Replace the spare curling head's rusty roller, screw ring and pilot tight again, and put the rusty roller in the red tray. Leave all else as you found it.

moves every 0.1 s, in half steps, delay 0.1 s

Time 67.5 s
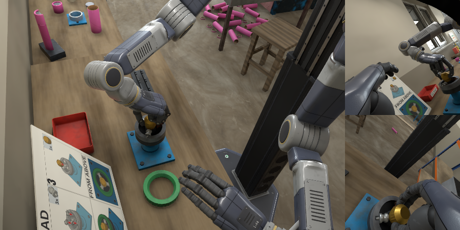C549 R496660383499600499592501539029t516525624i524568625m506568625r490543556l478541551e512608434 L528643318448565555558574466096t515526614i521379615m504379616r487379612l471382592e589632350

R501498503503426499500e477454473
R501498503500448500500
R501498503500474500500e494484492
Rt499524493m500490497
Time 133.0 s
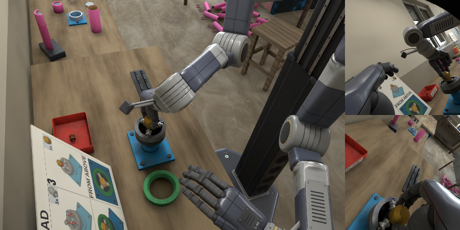C549 R496659383500600500463500593029t514524624i524568625m506568625r490543556l478542551e552621420 L529643318448565555558574466096t515526614i521379615m504379616r487379612l471382592e589632350

R501500503t505520495i499490497m500492498
Rt502509498i499495499m500497499
Rt500499500i500501500m500501500
Rt500498500i500502500m500502500
R499500502500498500500t500497500i500503500m500503500
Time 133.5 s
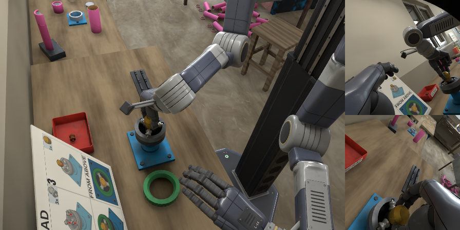C549 R496659383500600500463500593031t514523624i524569626m506569625r490543556l478542551e552621419 L529643318448565555558574466096t515526614i521379615m504379616r487379612l471382592e589632350

R502500501500482500500t500497500i500504500m500504500
R504500501500462500500t501495500i500506500m500506500r500498502l500499501
R503500503500436500500t501497500r500498506l500500503
R501498503500410500500m500502500r500500505l500499504
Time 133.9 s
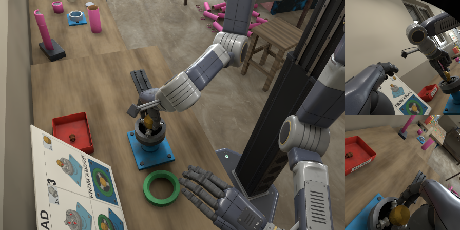C549 R496660383500600500445500584041t514518624i524574626m506574625r490541557l478541552e553623423 L529643318448565555558574466096t515526614i521379615m504379616r487379612l471382592e589632350

R503498503500398500500r500500503l501498506
R503500503500394500500r500500502
R501500503500394500500r500500502
R501500503500394500500r500500502l500500502
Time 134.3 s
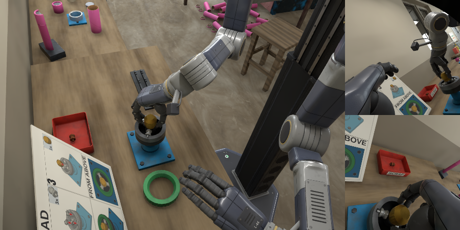C549 R496660383500600500403500522043t515518624i524576626m506575625r490541562l478539558e557631441 L529643318448565555558574466096t515526614i521379615m504379616r487379612l471382592e589632350

R501498503498398499500r500500502
R501498503498402499500r500500502
R499498502498404499500l501500501
R499500502497406501500r500500501
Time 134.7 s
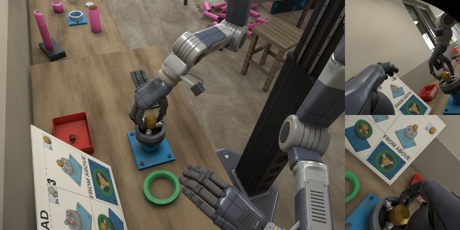C549 R496659383501600501419501441043t515518624i524576626m506575625r490541565l478539559e562633457 L529643318448565555558574466096t515526614i521379615m504379616r487379612l471382592e588632350

R499500502497408501500r500499501
R499500502500406500500
R499498502500404500500
R499498502498400499500e448490440
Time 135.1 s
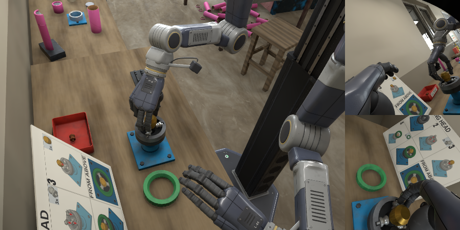C549 R496660383499600501468501405043t515518624i524576626m506575625r490540566l479539560e560633455 L529643318448565555558574466096t515526614i521379615m504379616r487379612l471382592e589632350

R499500502501396498500
R502498501501394498500
R501498503500394500500
R501498503500392500500
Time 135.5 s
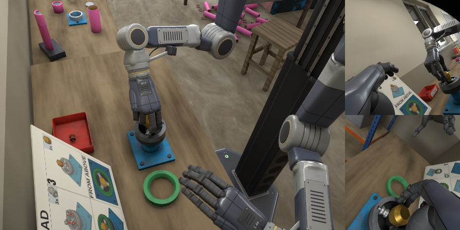C549 R496660383499600500543500410043t515518624i524576626m506575625r490540566l479539560e547629442 L529643318448565555558574466096t515526614i521379615m504379616r487379612l471382592e589632350

R501498503501396498500
R501498504501416498500
R501498503500434500500
R502498501499442502500e454472491
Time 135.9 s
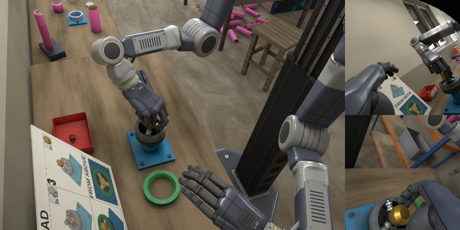C549 R496660383500600500591500459043t515518624i524576626m506575625r490540566l479539560e531621434 L528643318448565555558574466096t515526614i521379615m504379616r487379612l471382592e589632350

R502498501500444500500e442468508
R501498503500440500500e432460515
R501500504500436500500e432452509
R501500504500430500500e440448497
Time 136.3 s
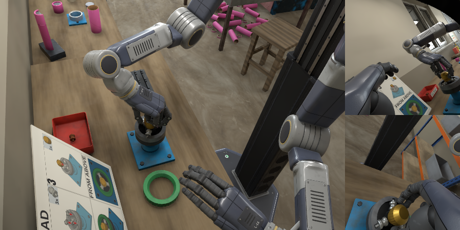C549 R496659382499600500600501504043t515518624i524576626m506575625r490540566l479539560e520615434 L529643318448565555558574466096t515526614i521379615m504379616r487379612l471382592e589632350

R501500503500420500500e444440483
R501500503500412500500e454436474
R501498503500420500500t500501500e469448473
R503498503501434498500e482464477
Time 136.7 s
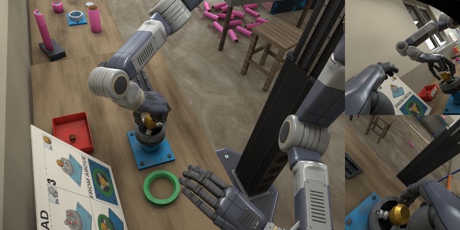C549 R496660382499600500580501560043t515518624i524576626m506575625r490540566l479539560e508602432 L529643318448565555558574466096t515526614i521379615m504379616r487379612l471382592e589632350

R503500505501460498500
R501498504500486500500
hold
R501500503
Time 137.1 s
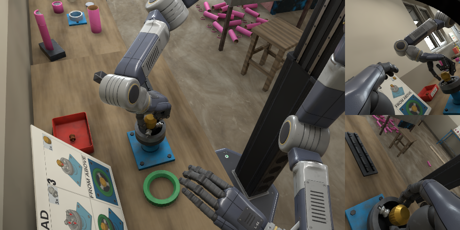C549 R496659383500600500563500578042t515518624i524576626m506575625r490540566l479539560e506598429 L529643318448565555558574466096t515526614i521379615m504379616r487379612l471382592e589632350

Rt500503500i500496500m500497500
Rt500505500i500495500m500490500
Ri500495500m500494500e496492499
Rt500504500i500494500m500495500
Rt500504500i500494500m500501500e494488500
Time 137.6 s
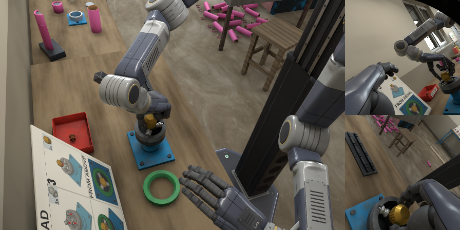C549 R496660383500600500563500577033t515522624i524571626m506569625r490540566l479539560e505597429 L529643318448565555558574466096t515526614i521379615m504379616r487379612l471382592e589632350

R501498503500502500500t501505499i499497499m500497499
R501498503500506500500t502519495i498492498m500490497r500500498l500500498e494490500
R502500501500520500500t503526492i498489496m500486495r500500497e494492506
R501498503500542500500i499488496l501500497
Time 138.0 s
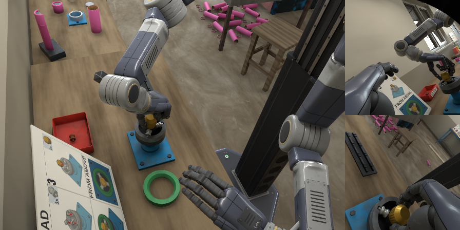C549 R496660383500600500565500576030t515524624i524569625m506569625r490540565l479539559e504596429 L529643318448565555558574466096t515526614i521379615m504379616r487379612l471382592e589632350

R501498503498570499500t502522494i499489497m500488496r500500497
R501498503497592501500r500500497l501501497e496528556
R501498503499604502500t502521494m499489496
R501498503500606500500t502520494i498490497r500500497l500500498
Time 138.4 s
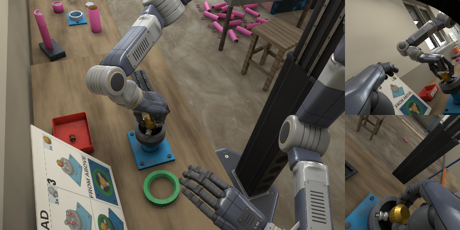C549 R496660383500600500593500537029t515525624i524569625m507568625r490540562l479539556e503599437 L529643318448565555558574466096t515526614i521379615m504379616r487379612l471382592e589632350

R501498503498606499500t502519495i498491498m499490497r500501497l500500498e526554585
R501498503498606499500t502518495l500500498
R504498501500606500500r500501498l500501498
R504500501500606500500r500501498l500501498
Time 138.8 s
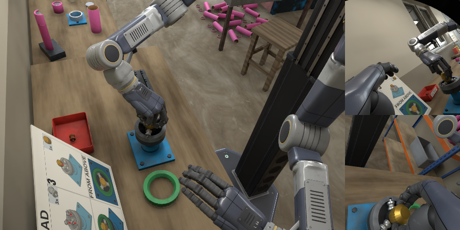C549 R496660383500600500591500459029t515525624i524569625m506568625r490541558l479540553e509611455 L529643318448565555558574466096t515526614i521379615m504379616r487379612l471382592e589632350

R502500501500606500500t502520494i499490497m500489496
R502498501500606500500t502523493i498489497r500501499l500501499
R502498501500604500500t503525492i498488497m500487495r500501499l500501499
R502498501500604500500
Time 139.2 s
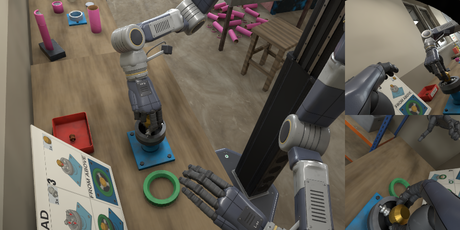C549 R496660383500600500534500406029t515525624i524568625m506568625r490542557l478541552e529624466 L529643318448565555558574466096t515526614i521379615m504379616r487379612l471382592e589632350

R502498501500606500500r499501499
R502498501500606500500
R503498499500602500500
R503498499502598501500t502523493m500488496e535506482
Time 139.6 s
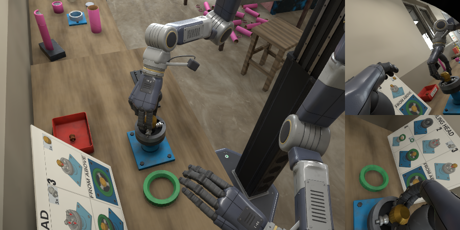C549 R496660383500600500457500410029t515525624i524569625m506568625r490543556l478542551e552632464 L529643318448565555558574466096t515526614i521379615m504379616r487379612l471382592e589632350

R502500501502596501500
R502500501502596501500e474500477
R502500501502598501500t502522493i499490497m499489496
R502500501502602501500
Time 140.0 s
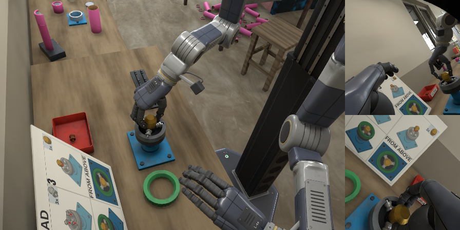C549 R496660383500600500408500462029t515525624i524568625m506568625r489543556l478542551e554632460 L529643318448565555558574466096t515526614i521379615m504379616r487379612l471382592e589632350

R502500501500606500500t502521494
R499500502500606500500
R502498501503590499500t502523493
R502498501503562499500
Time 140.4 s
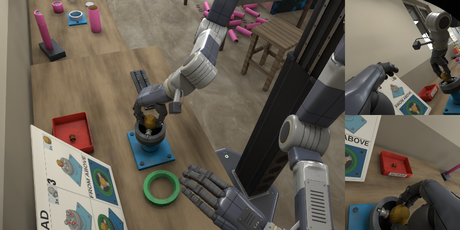C549 R496660383499600499407500538029t514524624i524568625m505568625r489543556l478542551e540629447 L529643318448565555558574466096t515526614i521379615m504379616r487379612l471382592e589632350

R501498503501542498500
R501496503500534500500e497488465
R499496502500532500500t504520494i498491498m500490496e525494458
R499496502500532500500t503516496i498493498m501492497e549496449
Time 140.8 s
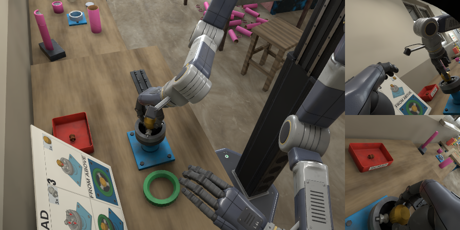C549 R496660383499600500428500570028t514525624i524568625m505568625r489543556l478542551e537625437 L529643318448565555558574466096t515526614i521379615m504379616r487379612l471382592e589632350

R499498502500536500500t504518495m501491497e553492444
R499498502500542500500t503520495i499492498e549484436
R499498502500546500500t504519495e543476434
R501498503500532500500t504523493i499490497m499489495e527478452
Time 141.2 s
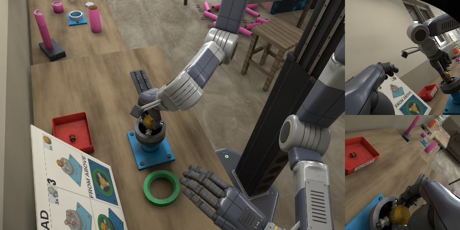C549 R496660383499600500450500587029t514524624i524568625m506568625r489543556l478542551e548624426 L529643318448565555558574466096t515526614i521379615m504379616r487379612l471382592e589632350

R501498503500514500500t505526492i498489497m499487495
Rt504525492
Rt503518495i498492498m500491497
Rt503517495i499493498
